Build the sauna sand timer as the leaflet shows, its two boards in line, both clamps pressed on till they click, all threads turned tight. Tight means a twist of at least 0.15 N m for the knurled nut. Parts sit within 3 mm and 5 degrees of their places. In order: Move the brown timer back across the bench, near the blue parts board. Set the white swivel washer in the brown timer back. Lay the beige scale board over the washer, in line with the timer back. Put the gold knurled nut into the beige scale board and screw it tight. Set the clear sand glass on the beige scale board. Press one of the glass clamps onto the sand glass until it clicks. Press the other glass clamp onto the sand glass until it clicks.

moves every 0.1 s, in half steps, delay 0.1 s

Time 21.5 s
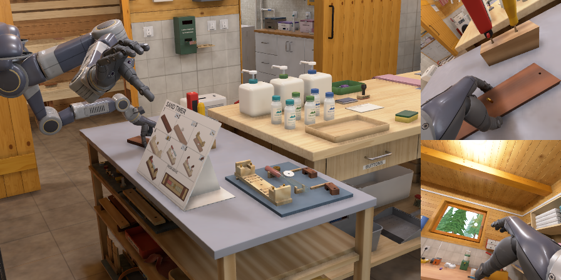C518 R465546502574528438500409459096t515488623i521606624m504606625r487607622l472604602e426539616 L427671773510599490428500431065t516489625i523408628m506410625r490460561l479460555e331628729

Li500503500l500500498
L498496498t500479497r500499497l500500498
L498492500
L498486500r500499498l500499498
L498482500
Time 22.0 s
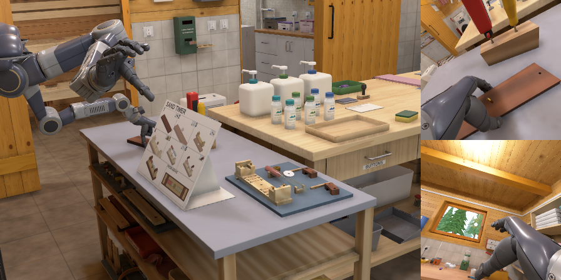C518 R465546502574528438500409459096t515488623i521606624m504606625r487607622l472604602e426539616 L427671773509599490428500431065t516489625i523408627m506410625r490459558l479459553e331628729

L498482500
L498480500t499479497r500499499
L498484500
L498488500
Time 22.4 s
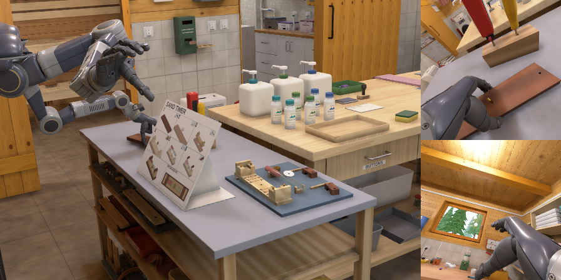C518 R465546502574527438500409459096t515488623i521606624m504606625r487607622l472604602e426539616 L427668773510599490428500431065t516489625i523408627m506410625r490459557l478458551e331628730

Lr499499499
hold
hold
Re506528508
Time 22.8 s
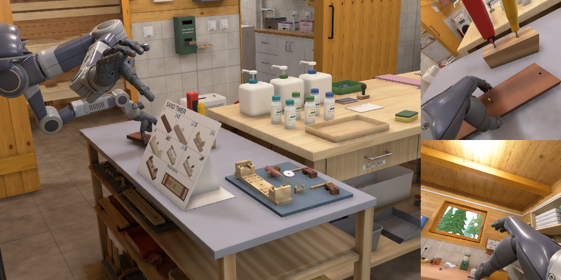C518 R465546502574527438500409459096t515488623i521606624m504606625r487607622l472604602e426539616 L427666773510599490428500431065t516489624i523408627m506410625r490458556l478458551e331628730

Re515572515
Re515598515
Re510608507
Re504606502 Le500496508
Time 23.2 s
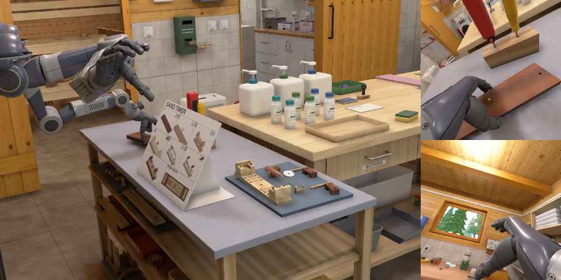C518 R465546502574528438500409459096t515488623i521606624m504606625r487607622l472604602e428552618 L427666773510599490428500431065t516489624i523408627m506410625r490458556l478458551e331628730

Re498604494
Re491602486
R496498498e485598481
Re481590475
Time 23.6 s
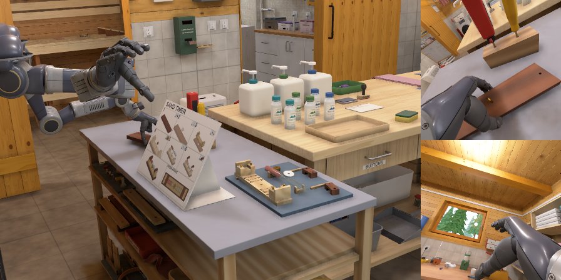C518 R465546502574528438501409459096t515488623i521606624m504606625r487607622l472604602e428574616 L427666773510599490428500431065t516489624i523408627m506410625r490458556l478458551e331628731

Re476586471
Re474576467
Re472570465
Re470564464
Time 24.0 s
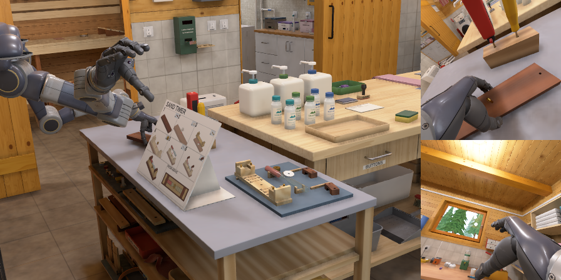C518 R465546502574528438501409460096t515488623i521606624m504606625r487607622l472604602e423593610 L427666773510599490428500431065t516489624i523408627m506410625r490458556l478458551e331628731

Re468558462
Re466552458
Re464548458
Re464542456
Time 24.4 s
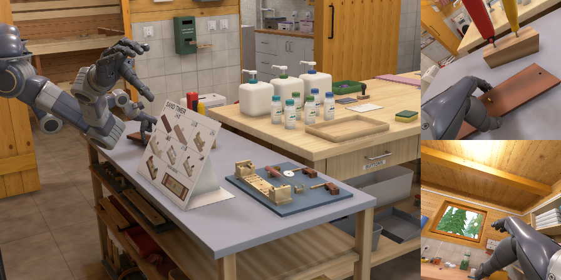C518 R465546502574528438501409460096t515488623i521606624m504606625r487607622l472604602e416606601 L427666773510599490428500431065t516489624i523408627m506410625r490458556l478458551e331628731

Re464538456
Re463534454
Re461528454
Re461524454
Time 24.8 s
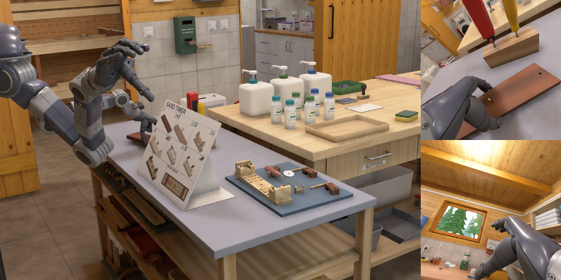C518 R465546502574528438501409460096t515488623i521606624m504606625r487607622l472604602e408614591 L427666773510599490428500431065t516489624i523408627m506410625r490458556l478458551e331628731

Re464520456
Re476512471
hold
hold
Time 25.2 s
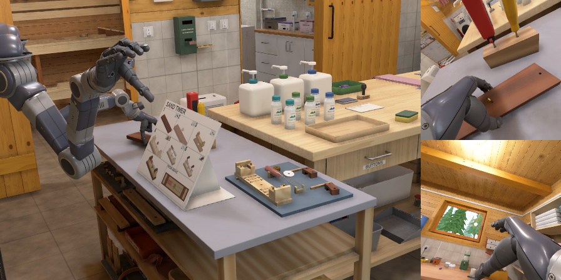C518 R465546502574528438500409459096t515488623i521606624m504606625r487607622l472604602e401618582 L427666773510599490428500431065t516489624i523408627m506410625r490458556l478458551e331628731

hold
hold
L498486500
L498472498
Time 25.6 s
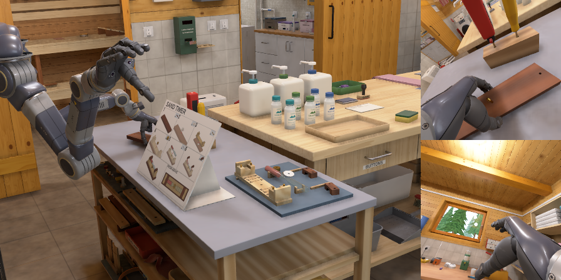C518 R465546502574528439500409459096t515488623i521606624m504606625r487607622l472604602e401619582 L427666773510599490428500431065t516489624i523408627m506410625r490458556l478458551e331628731

L498450494
L497432490500502500500
L497416484500504500500
L497406482500504500500
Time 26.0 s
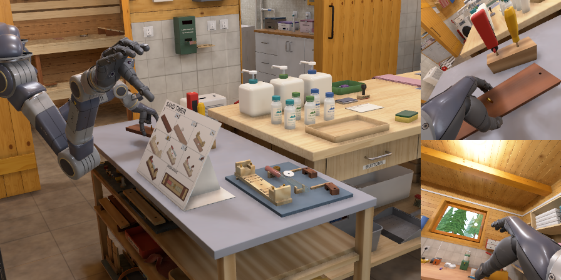C518 R465546502574528439500409459096t515488623i521606624m504606625r487607622l472604602e401618582 L427654772510599490427500431065t516489624i523408627m506410625r490458556l478458551e332627732

L497402480500504500500
L497402480500504500500e520474535
L497402480500504500500
L495402482498504500500
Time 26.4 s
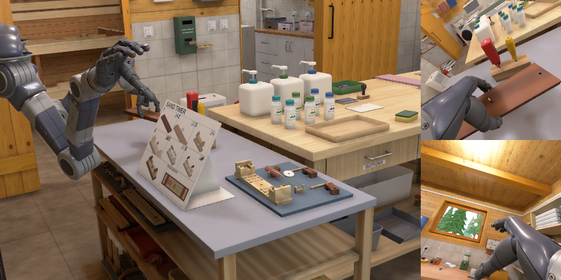C518 R465546502574528439500409459096t515488623i521606624m504606625r487607622l472604602e401619582 L427633767509599490425501433065t516489624i523408627m506410625r490458556l478458551e336623738

L497404480498504500500
L499404476500504500500
L500406468500504500500
L504410462500504500500e544450528
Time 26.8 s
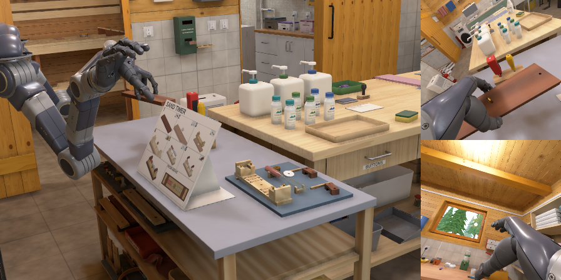C518 R465546502574528439500409460096t515488623i521606624m504606625r487607622l472604602e401619582 L427612762509599490424500436065t516489624i523408627m506410625r490458556l478458551e343615745

L511416449500504500500e547448521
L517424439500504500500
L522436429500504500500
L526450418500504500500
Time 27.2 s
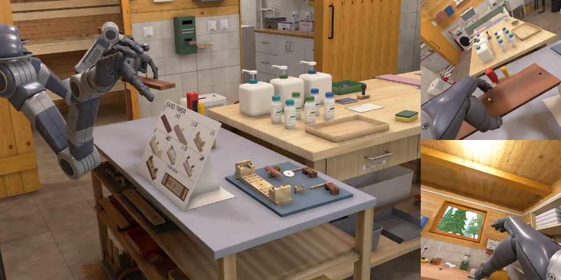C518 R465546502574528439500409460096t515488623i521606624m504606625r487607622l472604602e401618582 L430595750509599490422501438065t516489624i523408627m506410625r490458556l478458551e353604749

L529466412500504500500
L533478410500504500500
L535488408
L535494408498504500500e544480464
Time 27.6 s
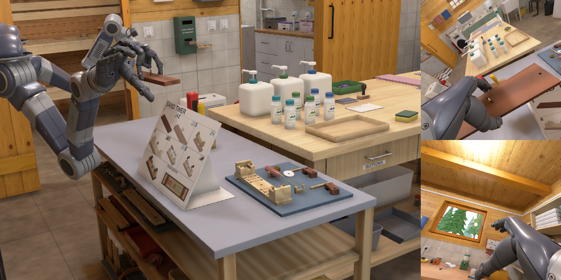C518 R465546502574528439500409459096t515488623i521606624m504606625r487607622l472604602e401619582 L438588730508599490420500440065t516489624i523408627m506410625r490458556l478458551e366598744

L535498408e542480462
L535496408500502500500e542480456
L535498406500502500500e541480450
L535498406500504498500
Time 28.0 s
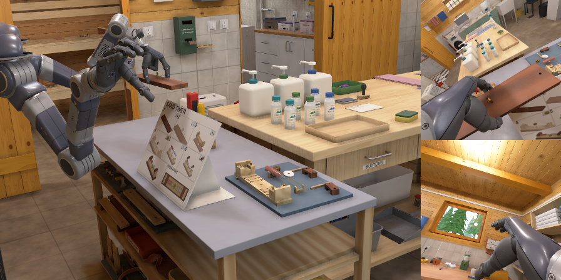C518 R465546502574528439500409459096t515488623i521606624m504606625r487607622l472604602e401618582 L446588709507599489419500442065t516489624i523408627m506410625r490458556l478458551e376593734

L535498408
L535496408500502498500
L535498408500504500500
L535498408
